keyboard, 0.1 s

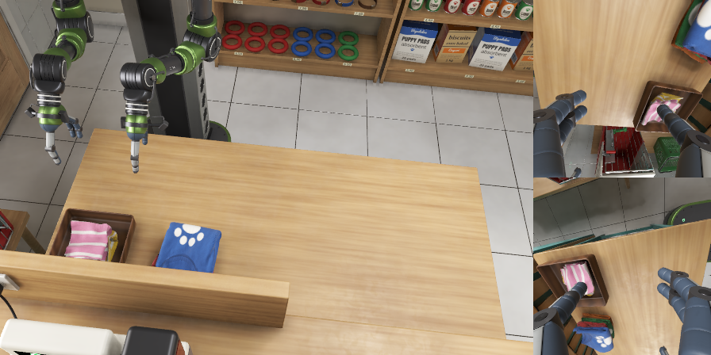R -547 1159 874, 9 98 -17, 21 14 97, 97, tips 0 -58 146, 12 57 147, -12 57 147. L -334 1157 851, -12 98 -15, 3 -15 -99, 97, tips 0 58 146, 12 -57 147, -12 -56 147. Base. Camera 1356, 3 83 56, 100 -4 0

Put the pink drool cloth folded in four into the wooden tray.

R> a2 r2 w10 z8 L> d8 r2 w9 q1 z9 index 0 -1 0
